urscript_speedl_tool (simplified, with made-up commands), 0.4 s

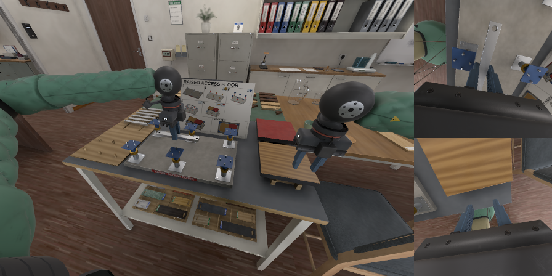R 308 330 296, 0 100 0, 97 0 -24, 42. L -125 325 454, -1 100 0, 24 0 97, 17. Base. Camera 453, 0 60 80, 100 0 0

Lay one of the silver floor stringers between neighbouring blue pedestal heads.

right: speedl(in_tool([0.000, 0.003, 0.001, 0.00, 0.00, 0.00]), a=5)
right: rq_move(158)
left: speedl(in_tool([-0.199, -0.092, 0.023, 0.00, 0.00, 0.00]), a=5)
left: rq_move(237)
set_base([0.000, 0.000, 0.000])
